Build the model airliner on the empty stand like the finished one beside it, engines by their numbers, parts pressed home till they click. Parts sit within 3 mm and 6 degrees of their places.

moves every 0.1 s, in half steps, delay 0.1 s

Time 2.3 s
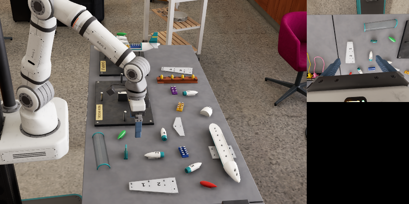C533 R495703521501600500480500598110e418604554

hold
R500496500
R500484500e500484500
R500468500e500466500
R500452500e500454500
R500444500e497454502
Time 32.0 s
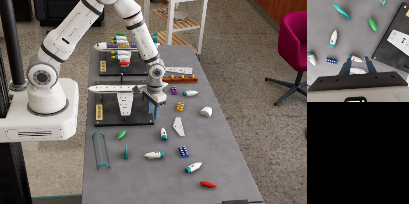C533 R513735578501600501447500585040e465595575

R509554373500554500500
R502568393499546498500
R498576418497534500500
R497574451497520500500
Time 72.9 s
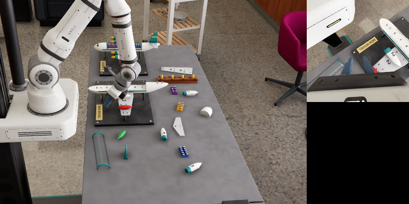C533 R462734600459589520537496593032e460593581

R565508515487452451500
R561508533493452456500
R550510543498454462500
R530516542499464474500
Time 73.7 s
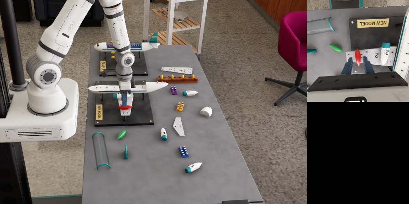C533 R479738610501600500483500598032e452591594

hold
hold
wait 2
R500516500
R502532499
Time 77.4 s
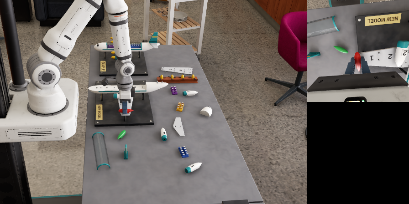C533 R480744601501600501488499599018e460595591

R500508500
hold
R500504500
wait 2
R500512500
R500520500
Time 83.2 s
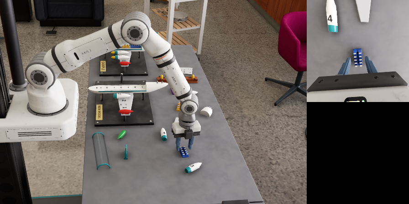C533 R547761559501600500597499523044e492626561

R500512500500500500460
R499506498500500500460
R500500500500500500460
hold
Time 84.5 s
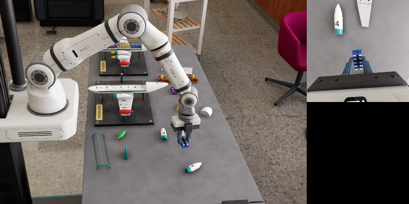C533 R545750561501600500596499527027e487618563

R447418597498462501500
R441434609500456503500
R435452615501452502500
R435462618501448502500
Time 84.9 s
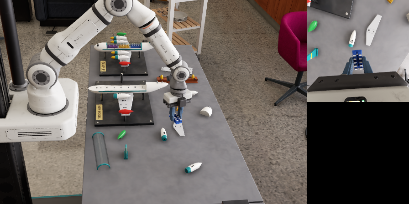C533 R535732580501600499587499550027e474603574

R433474619501444502500
R433480622501442502500
R432488625502442499500
R429492625500440500500
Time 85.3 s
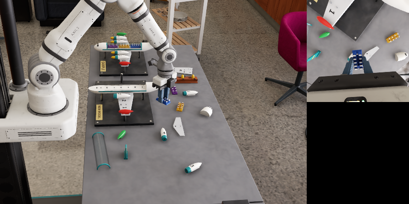C533 R521726604501600500562500579027e464596585

R431496623501440502500
R432500625501442502500
R434508624501444502500
R433520619501446502500
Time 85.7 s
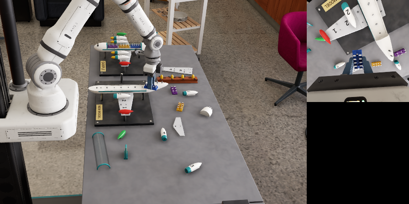C533 R507725630501600500525500597027e456595598

R443540602501454502500
R457556580503466500500
R476558549502480499500
R489548523
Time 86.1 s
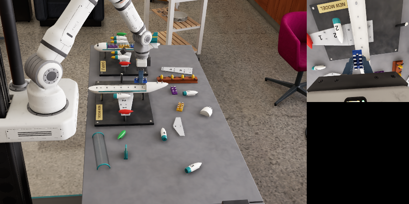C533 R495732651500600500492500600027e453600611

R496528505500498500500
hold
hold
hold
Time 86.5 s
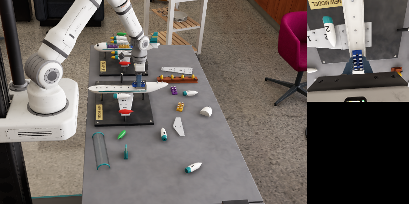C533 R494738654501600500488500599027e455604616

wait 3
R501504502
R503506500
R502508499
R500506500
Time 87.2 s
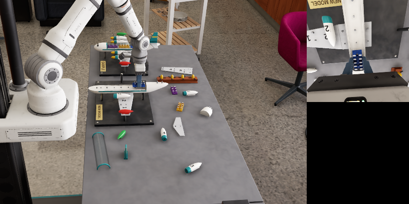C533 R494739654501600500488500599027e455604616

R497506500
R500506500
R500506500
R500506500
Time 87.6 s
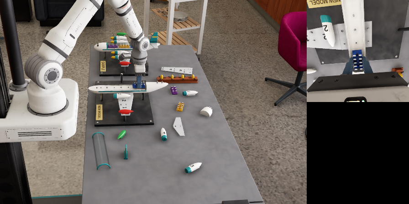C533 R494740654501600500488500599027e456605616

R500506500
R500508500
hold
hold
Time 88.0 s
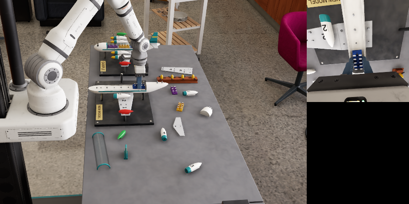C533 R494741654501600501488500599027e456606617

hold
R500514500
R500522500
R500528500
R500532500
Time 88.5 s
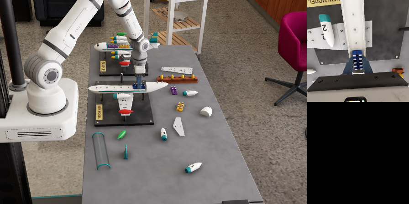C533 R494741654501600501488499599027e456606617

hold
hold
R500522500500500500500
R500514500
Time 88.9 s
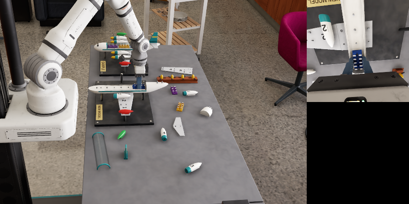C533 R494742654501600501488499599027e457606617

R500512500
hold
hold
R500504500
R500498500
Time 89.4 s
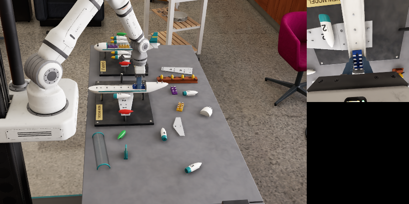C533 R494742654501600501488499599027e456606617

R500496500
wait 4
R500496500500500500511
hold
hold
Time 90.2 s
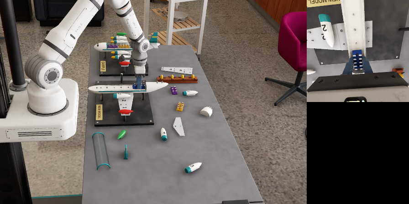C533 R494742654501600501488499599027e456606617

hold
hold
hold
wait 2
R502478499500504500506
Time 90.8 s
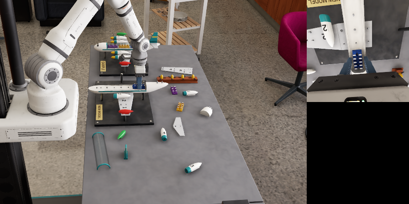C533 R494741654501600501488499599038e456605617

R509458499500510500500
R534448493500532500500
R561456488500556500500
R579470487500574500500
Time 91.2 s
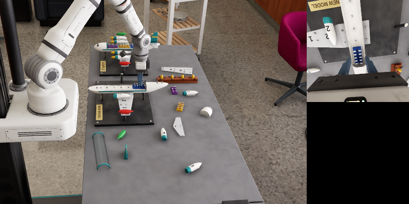C533 R496734653501600501498499600044e455602614

R584482487500584500500
R581490486500588500500
R581496486500588500500
R579500487500588500500
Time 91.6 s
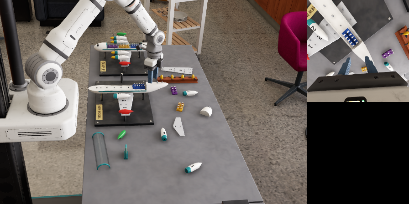C533 R513730651501600501552499585044e461605610

R579504487500590500500
R581512486500590500500
R583526485499588498500
R586550485499584498500
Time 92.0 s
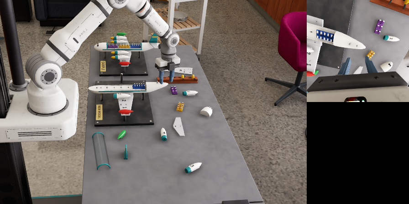C533 R529731648500600501592500538044e470612609

R581576486500578500500
R563594489500558500500
R540600494500536497500
R519584499500516497500
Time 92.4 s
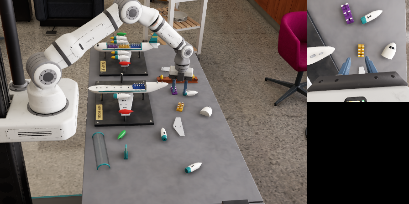C533 R545744645500600500599500486044e482628609

R507562500502506499500
R503532500
hold
R498500501499500498500
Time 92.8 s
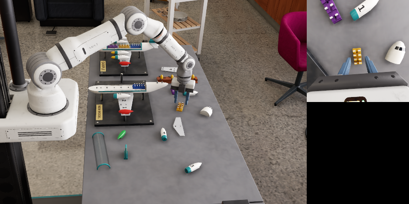C533 R548758645500600501598500479044e486638611

hold
hold
hold
hold
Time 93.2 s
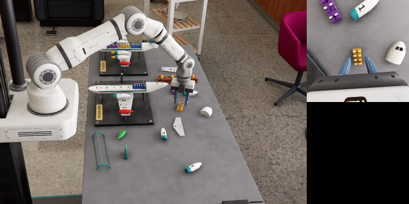C533 R548758645501600500598499478044e486638611

R499512498
R497526500500498500500
R497530500
R498524501500500500460
R500512500500500500460
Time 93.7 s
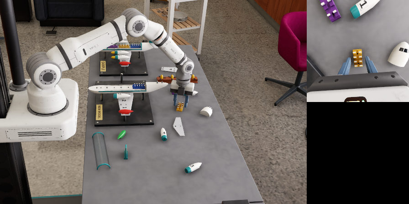C533 R548762645501600500598499479044e487641611

R499506498500500500460
hold
hold
R500500500
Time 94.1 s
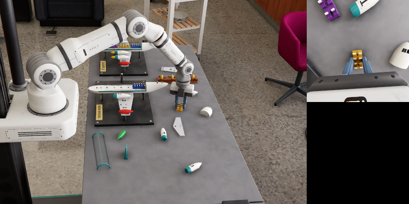C533 R548764645501600500598499479027e487642612

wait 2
R500478500
R497454500500496500500
R491420501502486499500
R480402502500472500500
R468396503500448500500
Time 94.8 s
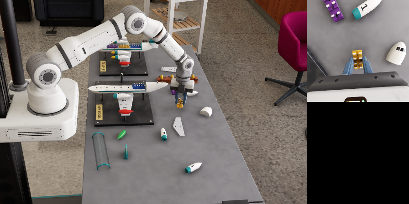C533 R547756645501600500599499483027e485636610

R456408504500426500500
R452428505500416500500
R451448503498414501500
R454464504498412501500
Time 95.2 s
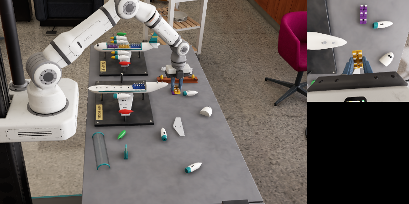C533 R539737645502600501596498528027e476619608

R456472504500412500500
R458478503500414500500
R456482504500414500500
R458486503498412501500
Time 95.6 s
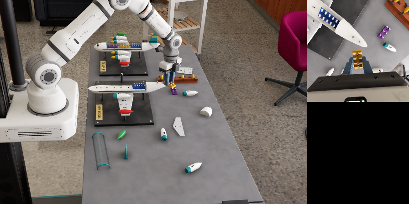C533 R530731646502600501562498579027e470611608

R461488504500412500500
R461492504500412500500
R461494504500414500500
R461496504498414501500
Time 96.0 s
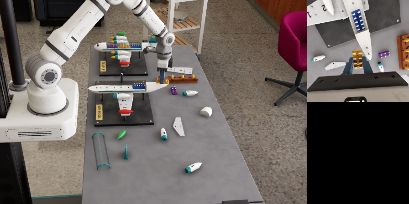C533 R522728647501600501505499600027e465606607

R462496502498414501500
R461498504500412500500
R462498505500412500500
R462498502500412500500
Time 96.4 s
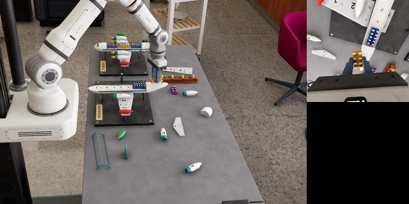C533 R514728648501600501446500584027e460603608

R462500502498412501500
R462500505500414500500
R462500505500414500500
R461502504500412500500
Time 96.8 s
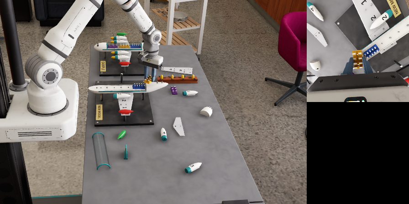C533 R506728649501600501407500538027e457601608

R462502502500412500500
R461502504500414500500
R462502505500414500500
R459504505500412500500
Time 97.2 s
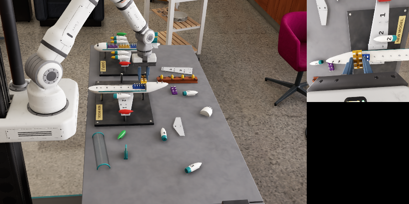C533 R498728649501600501403501478027e453598609

R459506505500412500500
R459506505500412500500
R456508504498414501500
R456510504500414500500
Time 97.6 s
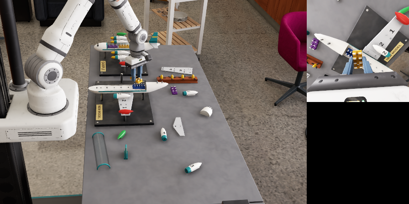C533 R490729650500600501434501425027e449597610

R455514505501414502500
R456520504501420502500
R462526505500432500500
R472532503500452500500
